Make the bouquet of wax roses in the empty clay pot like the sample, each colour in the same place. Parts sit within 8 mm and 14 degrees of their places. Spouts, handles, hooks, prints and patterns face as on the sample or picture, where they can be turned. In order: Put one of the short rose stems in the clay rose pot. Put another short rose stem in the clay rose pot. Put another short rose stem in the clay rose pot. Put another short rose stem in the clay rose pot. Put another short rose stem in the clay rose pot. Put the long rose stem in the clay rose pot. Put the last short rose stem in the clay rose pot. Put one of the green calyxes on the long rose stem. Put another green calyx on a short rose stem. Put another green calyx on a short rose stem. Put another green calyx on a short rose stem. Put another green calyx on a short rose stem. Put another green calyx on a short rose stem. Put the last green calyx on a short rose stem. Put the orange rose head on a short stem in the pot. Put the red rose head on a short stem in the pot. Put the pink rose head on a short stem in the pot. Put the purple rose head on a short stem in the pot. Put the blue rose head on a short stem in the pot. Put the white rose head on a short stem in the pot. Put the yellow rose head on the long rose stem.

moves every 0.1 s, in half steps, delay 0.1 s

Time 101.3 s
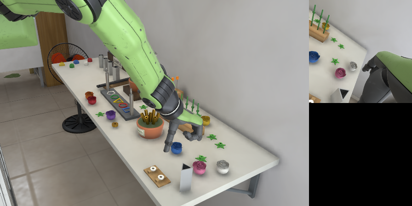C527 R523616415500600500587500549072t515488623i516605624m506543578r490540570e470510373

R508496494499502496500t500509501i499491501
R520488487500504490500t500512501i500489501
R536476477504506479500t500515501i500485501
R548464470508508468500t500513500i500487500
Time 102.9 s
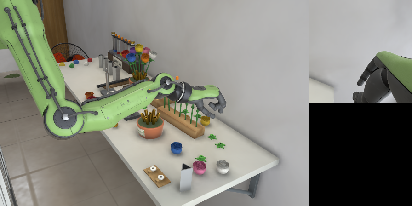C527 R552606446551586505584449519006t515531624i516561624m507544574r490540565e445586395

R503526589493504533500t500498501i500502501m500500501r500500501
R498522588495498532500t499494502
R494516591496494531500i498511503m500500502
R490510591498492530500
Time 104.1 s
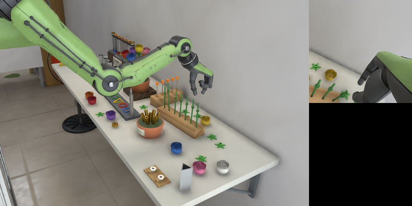C527 R546611497500600500594500535008t515530625i515563625m506544574r490540566e462582452

R498500504
hold
hold
R502512499502502499500
R503532500503502498500
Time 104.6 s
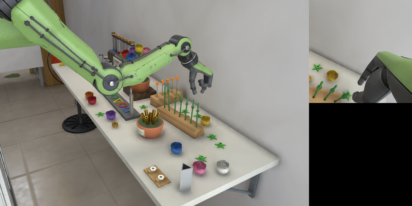C527 R546611498500600500593500536008t515530625i515563625m506544574r490540566e462582453

R503548500505502496500
R504556502
R504552502
R501542502
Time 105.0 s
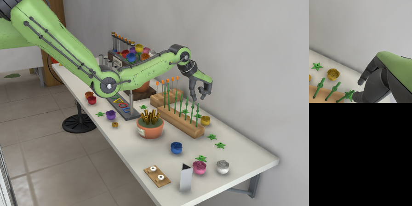C527 R547620498502600502594497534008t515530625i515563625m506544574r490540566e460583452

R500530500
R500524500
R500514500
R500506500
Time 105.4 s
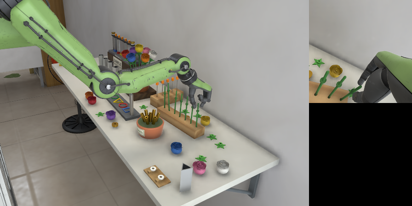C527 R547628498502600503594498534008t515530625i515563625m506544574r490540566e460584452

hold
Rt500502500
Rt500506500i501496500
hold
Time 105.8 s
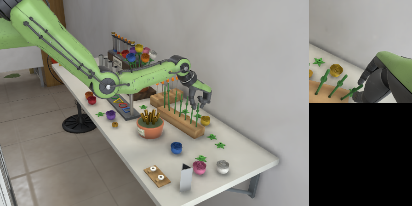C527 R547628498502600503594497534008t515531625i515563625m506544574r490540566e460584452

Rt500506500i500495500
Rt500505500i500495500
Rt500505500i500496500
Rt500505500i501495500
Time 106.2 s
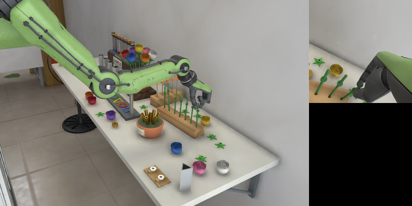C527 R547628498502600503594497534000t515538625i516557626m506544574r490540566e460584452

Rt500502499i500498499
Rt500506498i501494498m500500499r500500499
Rt501510496i502490496m500500497r500500497
Rt501512496i502489496
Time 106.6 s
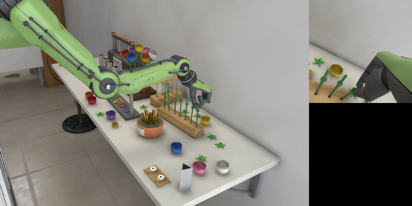C527 R547628498502600503594497534000t515539625i516556625m506544573r490540565e460584452

Rt502512496i502488496m500500497r500500497
Rm500500497r500500497
Rm500500497
Rm500500497r500500497
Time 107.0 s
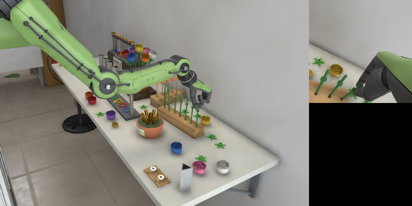C527 R547628498502600503594497534000t515540624i516555625m506544570r490540562e460584452

hold
R498490501m500500497r500501497
R498472501
R499456498
R499448498500502500500m500500497r500501498
